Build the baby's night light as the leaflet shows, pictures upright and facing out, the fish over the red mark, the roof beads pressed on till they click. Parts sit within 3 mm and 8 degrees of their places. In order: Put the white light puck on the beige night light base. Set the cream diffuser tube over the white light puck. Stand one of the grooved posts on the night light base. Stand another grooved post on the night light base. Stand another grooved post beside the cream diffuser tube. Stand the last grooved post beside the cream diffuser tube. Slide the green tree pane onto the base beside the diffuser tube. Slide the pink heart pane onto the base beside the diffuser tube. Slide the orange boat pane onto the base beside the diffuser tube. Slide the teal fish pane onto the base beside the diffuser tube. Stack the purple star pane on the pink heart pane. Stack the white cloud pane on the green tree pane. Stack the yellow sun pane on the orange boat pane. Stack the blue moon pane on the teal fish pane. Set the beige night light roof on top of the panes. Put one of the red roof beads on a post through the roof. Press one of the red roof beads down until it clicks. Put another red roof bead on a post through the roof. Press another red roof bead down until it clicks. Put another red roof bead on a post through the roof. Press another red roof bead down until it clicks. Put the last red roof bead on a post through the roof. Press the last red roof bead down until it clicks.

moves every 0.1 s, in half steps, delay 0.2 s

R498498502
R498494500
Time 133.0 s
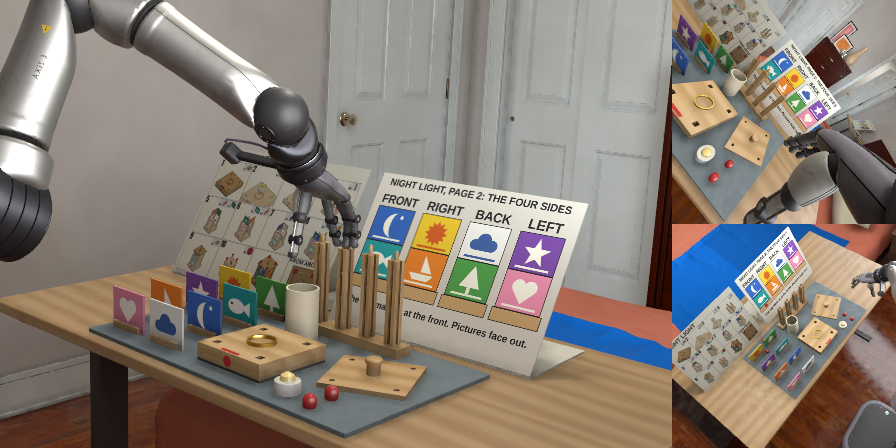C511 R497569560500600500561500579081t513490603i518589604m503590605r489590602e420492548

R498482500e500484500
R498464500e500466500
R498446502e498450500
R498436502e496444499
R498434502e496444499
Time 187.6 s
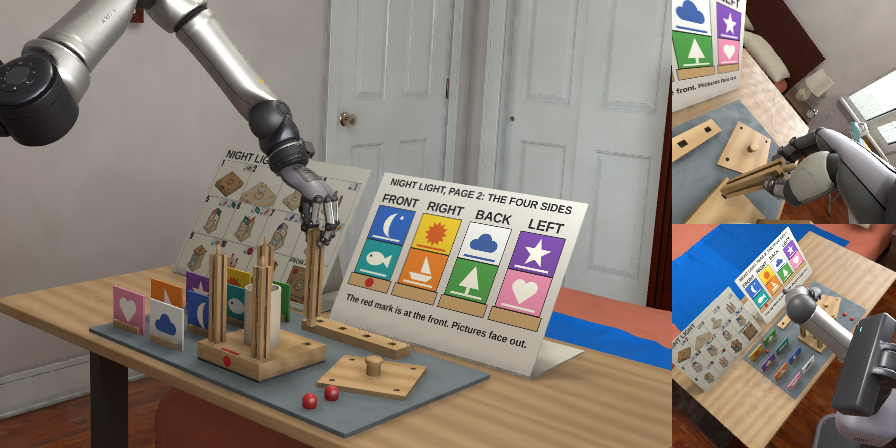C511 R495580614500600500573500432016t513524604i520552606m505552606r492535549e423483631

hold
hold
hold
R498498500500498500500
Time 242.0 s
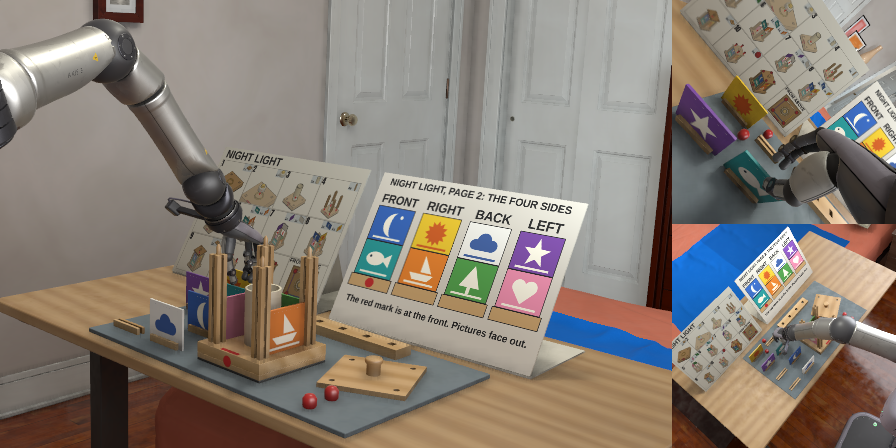C511 R463607658500600500568500574016t513525604i520553605m506553605r492534555e418510598

R498524500t500504500i500495500m500495500
R498516500t500504500i500495500m500494500
Rt500504500i500495500m500494500
R498502500500500498500t499504500i500495500m500495500
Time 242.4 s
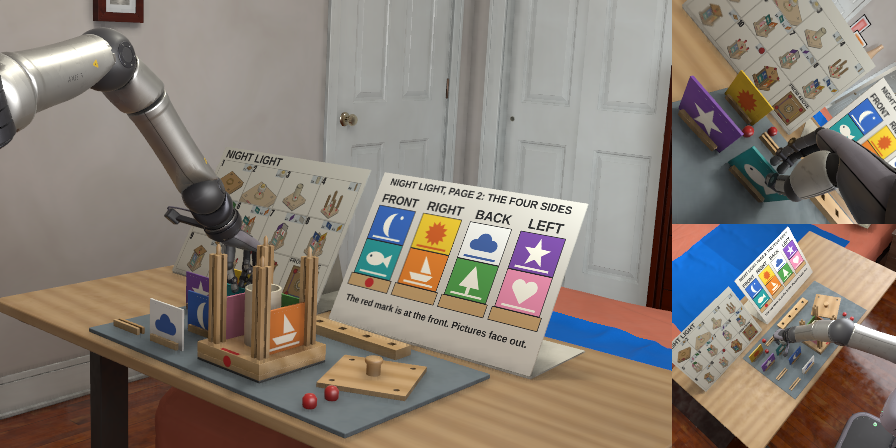C511 R463611658499600500568500574005t513530604i520547605m506547606r492534555e417513599

Rt500501500i499498500m500499499
Rt500505498i499498499m499498498r500500499
Rt501508497i499498498m499497498r500500497
Rt501509497i499497498m499495498
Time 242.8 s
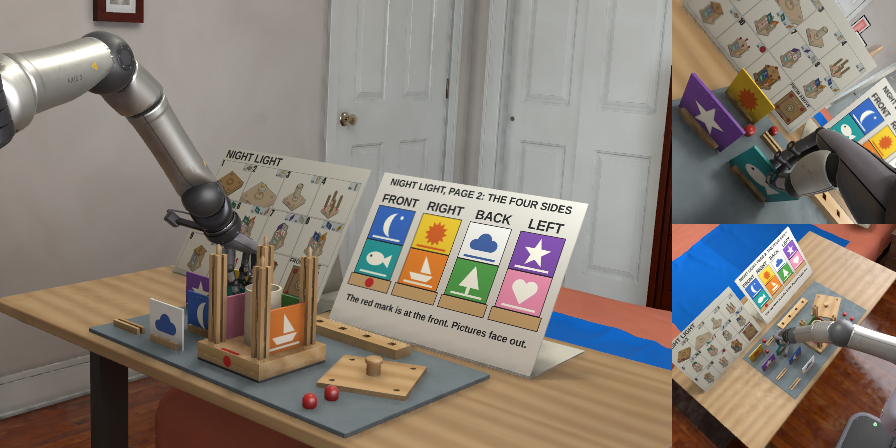C511 R463612658500600500568500574002t513530605i520544606m506544606r492534555e417514599

R498498498t501507498i499496499r500500498
Rr500500498
Rr500500498
R500488500
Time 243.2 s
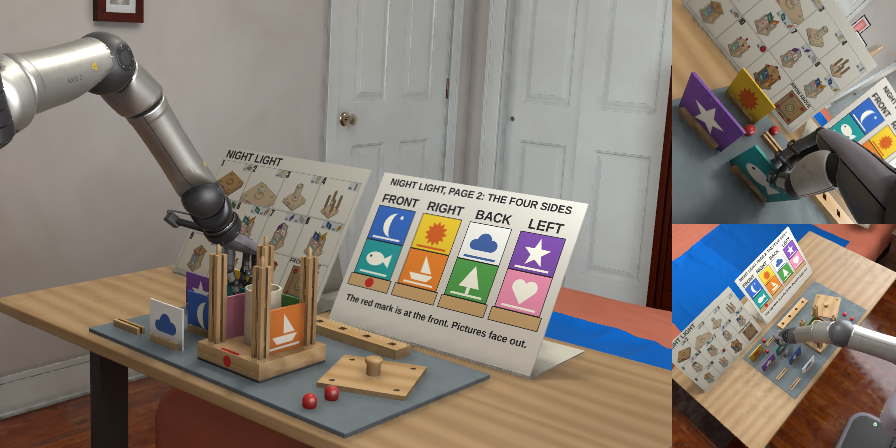C511 R463612658500600500568500574000t513531604i520544605m505544605r492534552e417514599

R500472500t500508498r500501498
R500452500
R498434498
R497414494
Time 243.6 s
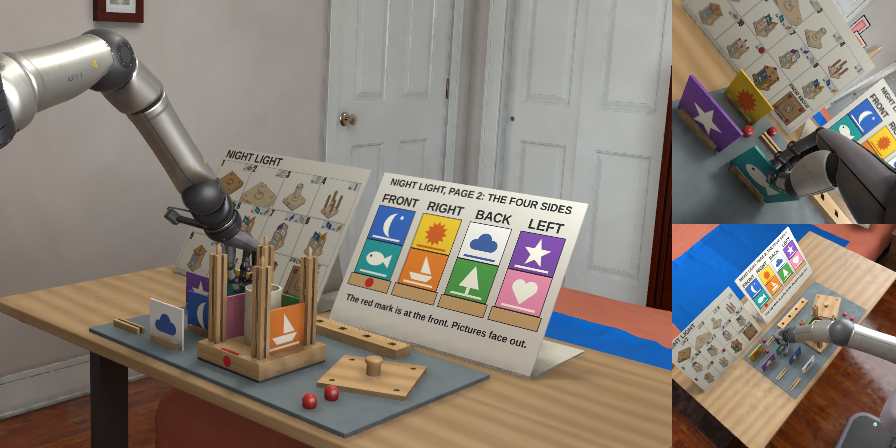C511 R463609658500600500568500574000t513531605i520544606m505544605r492535549e417511598

R493390489r500501499
R491372479
R483362463
R476368440
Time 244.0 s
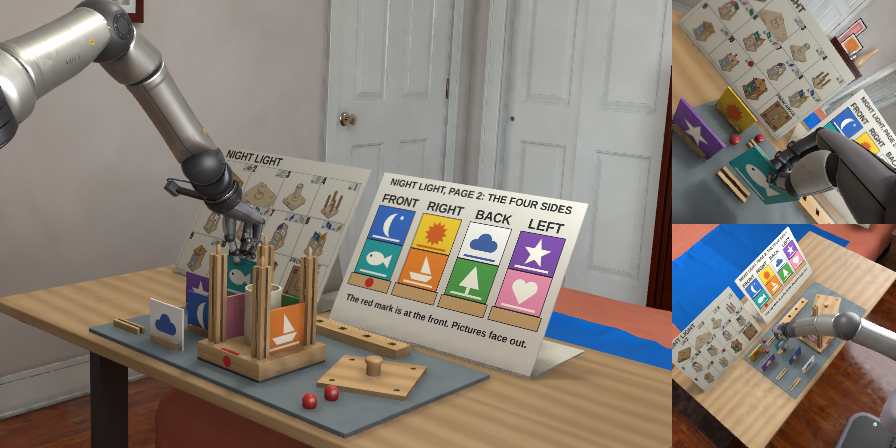C511 R463593657500600500568499574000t513531605i520544606m505544605r492536548e416498594

R465382416
R462402392
R467420374
R482432364
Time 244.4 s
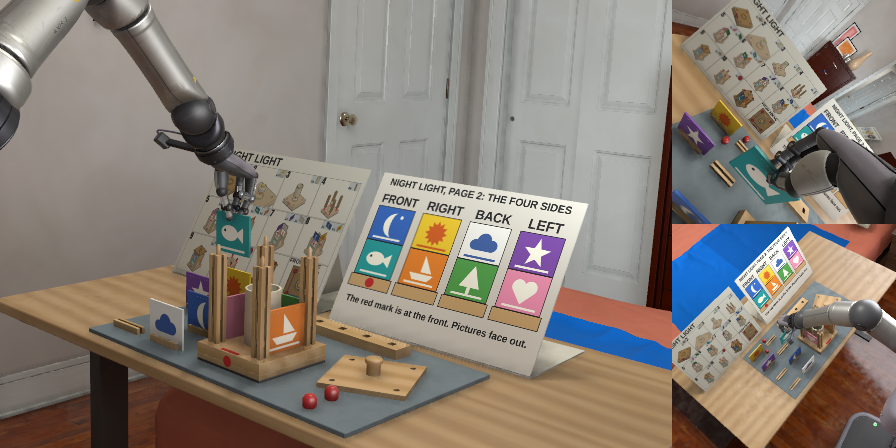C511 R458573645501600501568499574000t513531605i520544606m505544605r492536548e412479582

R503436361
R525438364
R545442367m500497499
R551462382
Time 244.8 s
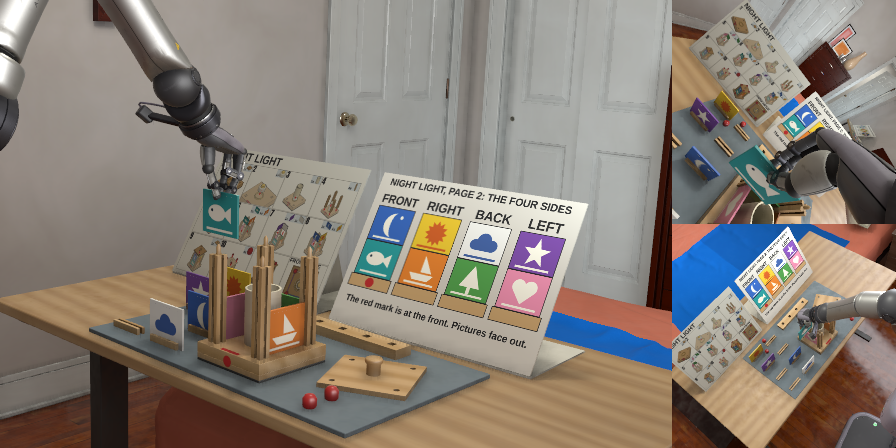C511 R457563626501600501568499574000t513531605i520544606m505544605r492536548e409468569

R548492404
R534522432
R517540464
R506538487
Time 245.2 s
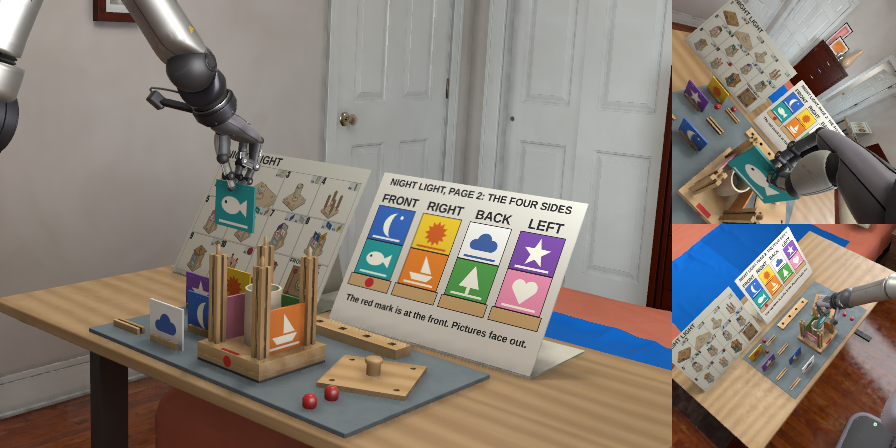C511 R466558607500600501567499574000t512531605i520544606m505544606r492536548e415462549

hold
hold
hold
hold
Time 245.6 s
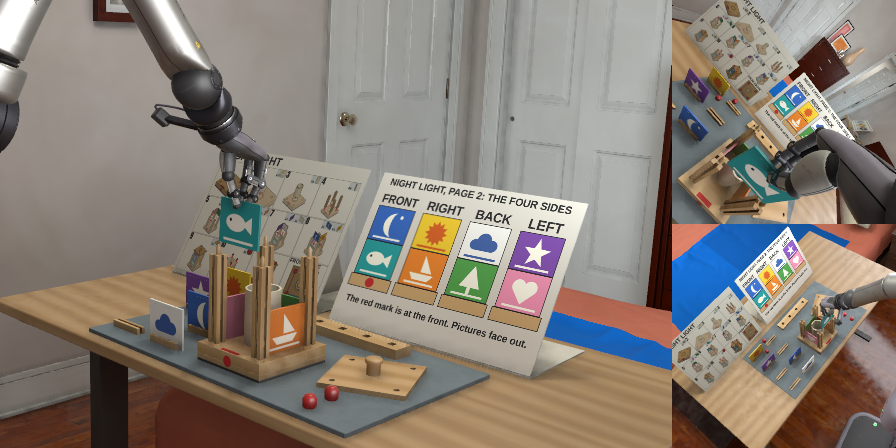C511 R467563604500600500567500574000t512531605i520544606m505544606r492536548e419464550

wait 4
R498500502
hold
hold
R498498502
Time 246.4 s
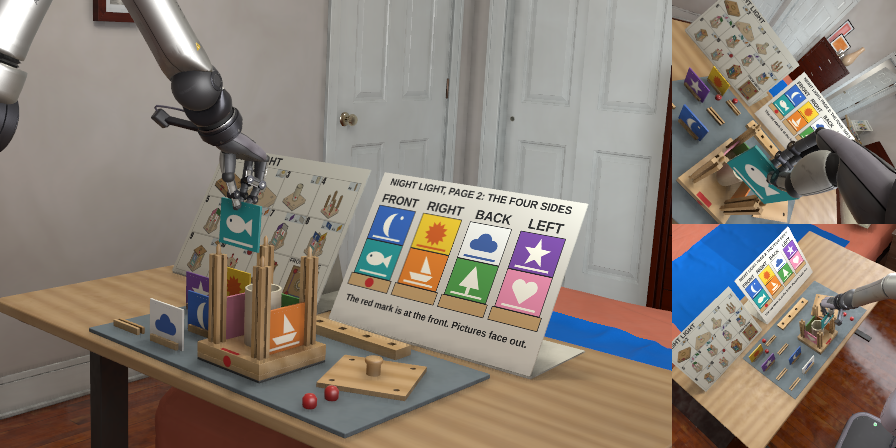C511 R467564604500600500568500574000t512531605i520544606m505544606r492536548e419464550

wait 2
R501510496511502506500
R505520493523502511500
R505528491526502516500
R507526491520502515500
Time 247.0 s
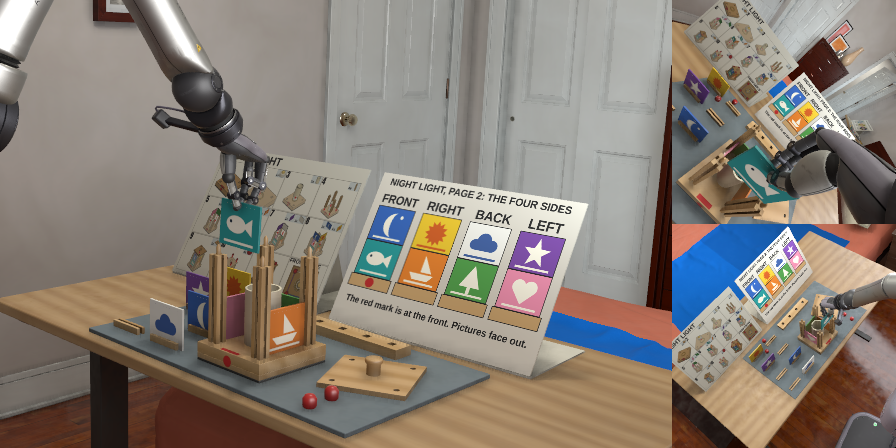C511 R468565604498600505568498573000t512531605i520544606m505544606r492536548e422465548

R507518493509500507500m500495498
R507508495500500498500
R502502498491500491500
R498500500486500486500
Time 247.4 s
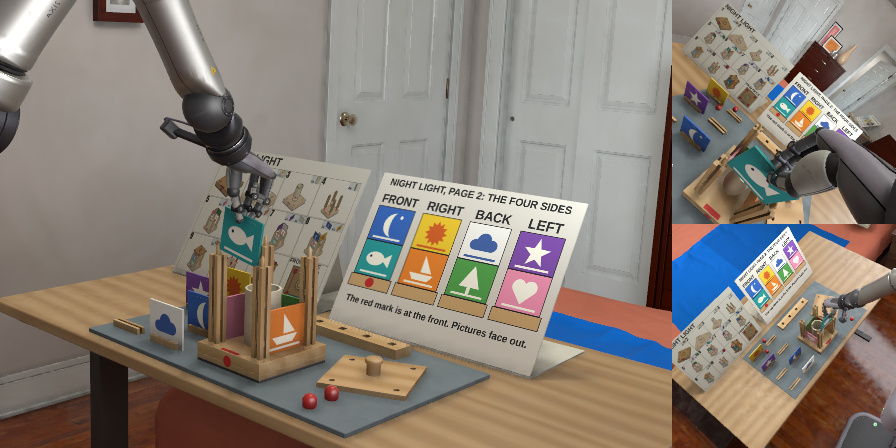C511 R469569603492599513569496573000t512531605i520544606m505544606r492536548e429468542

R491504505484500484500
R489508509486500484500
R486512512489500488500
R486516512
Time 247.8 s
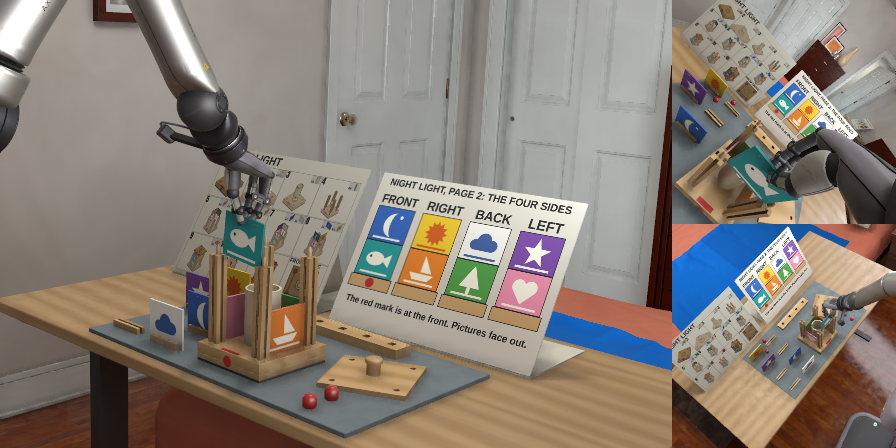C511 R469569603500600505568496573000t512531605i520544606m505544606r492536548e422466553

R489514509497500495500
hold
hold
R496498499500500500500
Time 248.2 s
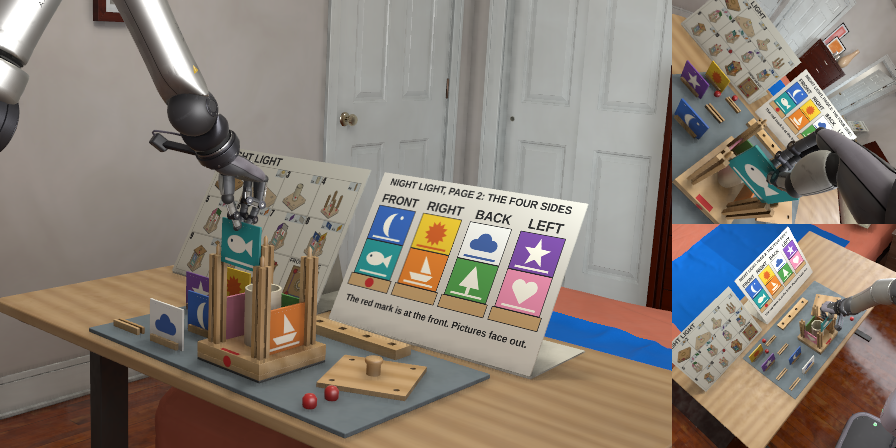C511 R468572604504600503568496573000t512531605i520544606m505544606r492536548e418467560

hold
hold
R498516502500498498500
R498536502
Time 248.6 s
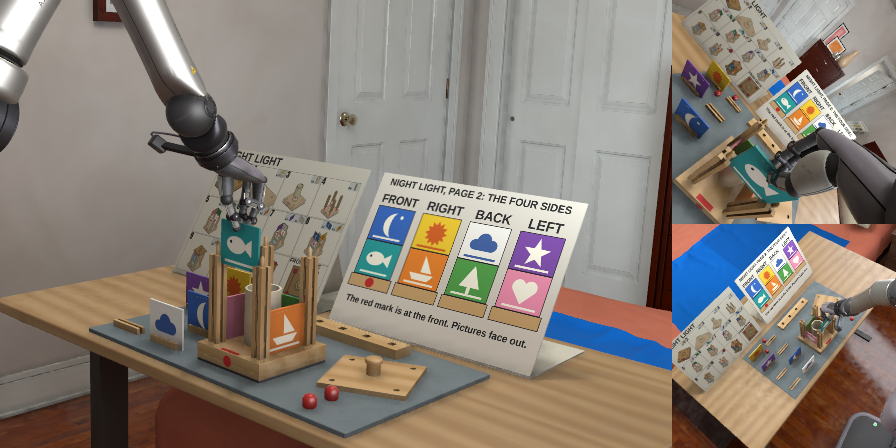C511 R467572604504600503568496573000t512531605i520544606m505544606r492536548e418467560

R498556502501496496500
R496566501505498493500
R494568499514498486500
R492566497521500479500
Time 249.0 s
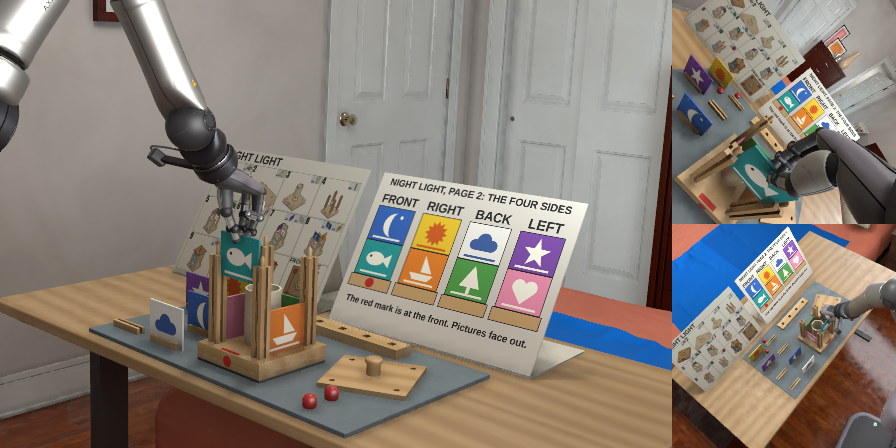C511 R467579604505600503567494574000t512531605i520544606m505544606r492536548e420472567

R493560495528500474500
R493558493530500472500e525584570
R495560493530500472500
R495562493526500473500
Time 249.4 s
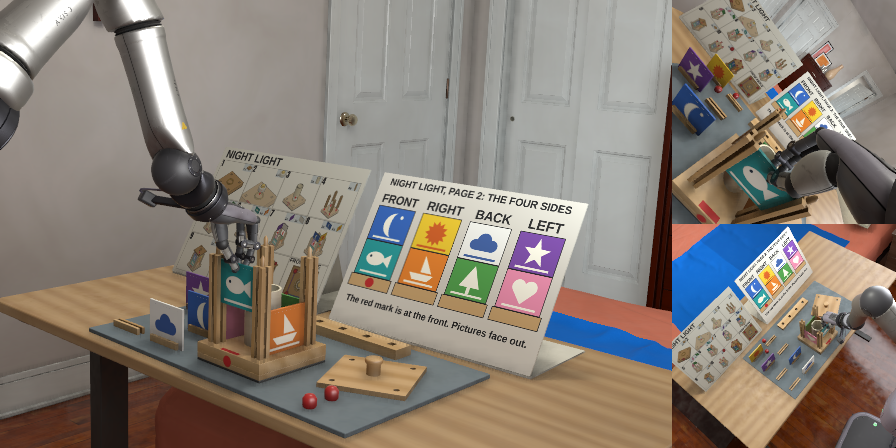C511 R467590604518597517565476572000t512531605i520544606m505544606r492536548e423483580

R495560495519500480500
R496554497512500487500
R496542499
R496530499
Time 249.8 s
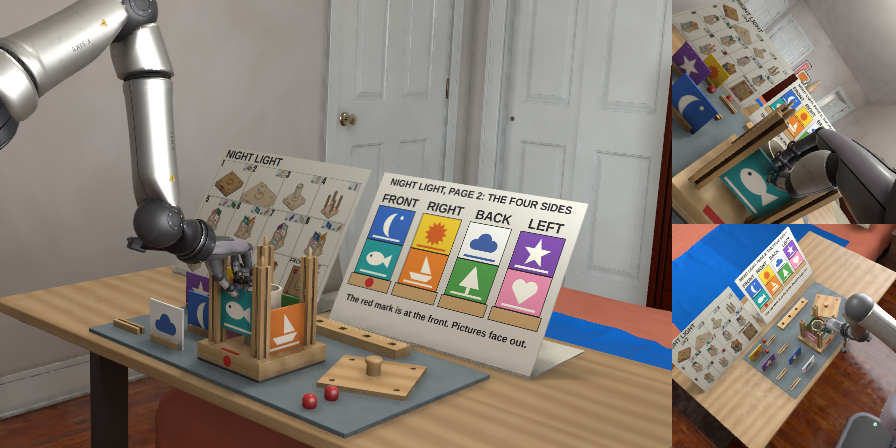C511 R467600604529591528561460568000t512532605i520545606m505544606r492536548e429498587

R498516500
hold
hold
hold
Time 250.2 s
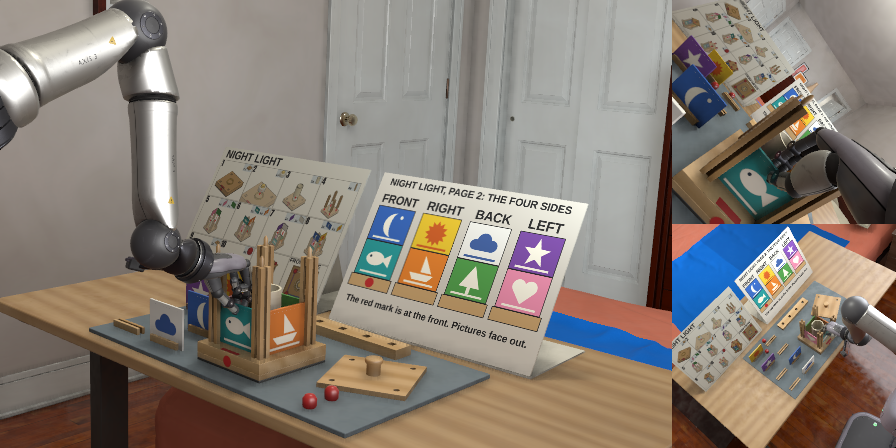C511 R467604604530591529561458568000t512532605i520545606m505544606r492536548e431502588

R498496502t501506498i499498499m500496498
Rt500502499i500499499m500499499
R496494499t500499500i500501500m500501500
R494494497t500498500i500502500m500502500
R493494495t500496500i500503500m500503500
R493492495t500496500i500504500m500504500
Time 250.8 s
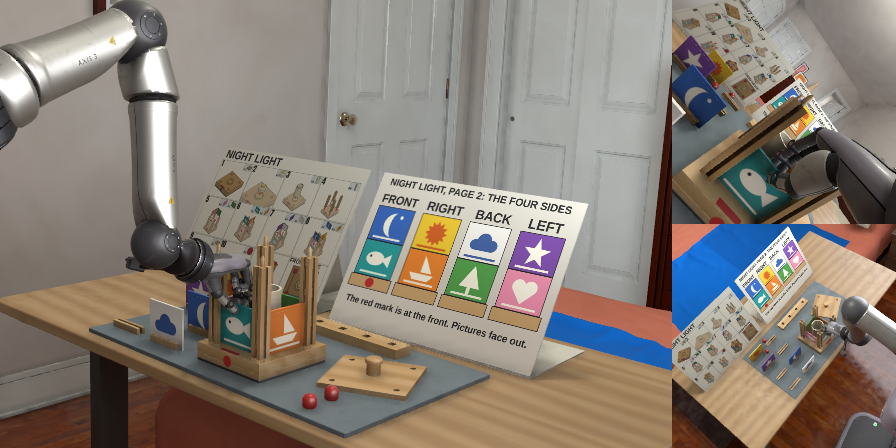C511 R467604604529591529561458568003t513531605i520546606m506546607r492536548e431502588

R494482497t500492500i500510500m500510499r500499503
R496468499t500495500i500508500r500498505
R498450500r500499505
R498436500m500502500r500499504
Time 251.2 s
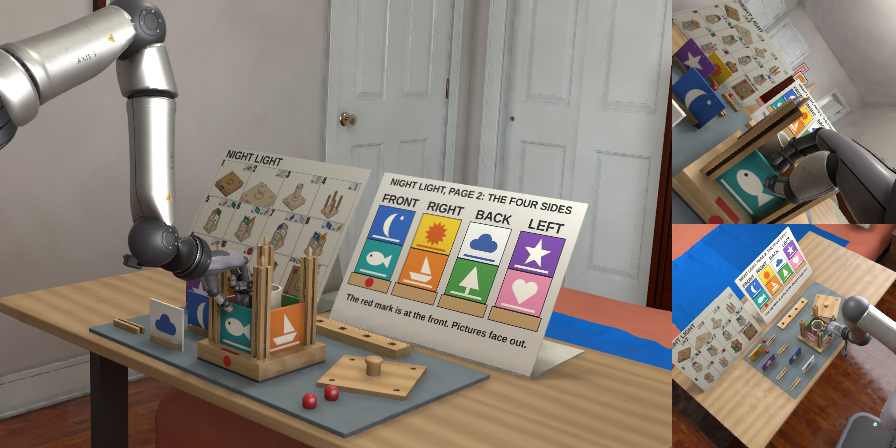C511 R466601603530591529561458568019t512523605i520555606m506555606r492534551e430500587

R498414500
R498396500
R498388500r500500501
R496392499
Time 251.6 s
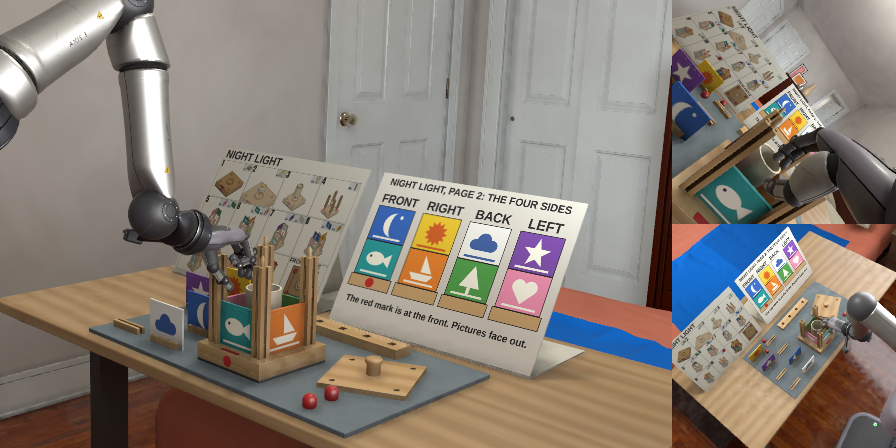C511 R466589603530591529561458568021t512523604i520556606m506557606r492533555e424488583

R496414497e445430458
R498436500e458452470
R498464500e474474482
Re487488490
